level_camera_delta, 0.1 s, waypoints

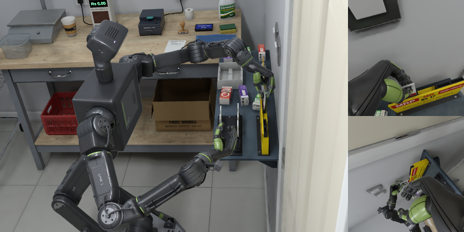R 84 980 1275, 24 -54 81, 69 68 25, 27, tips 15 26 125, 24 68 126, 7 67 126, -10 41 66, -21 39 59. L 258 1030 1534, 0 90 -43, -100 3 4, 0, tips 15 -39 124, 24 -53 125, 6 -54 125, -10 -42 56, -22 -42 51. Base. Camera 1188, -6 58 81, 100 10 0

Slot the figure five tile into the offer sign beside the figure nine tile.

R500500500500500500501t500500500i500500501m500500500r500500500l501500500 L500506500500499502500t501490497i499505499m499504498r500501501l501501501 B500500500
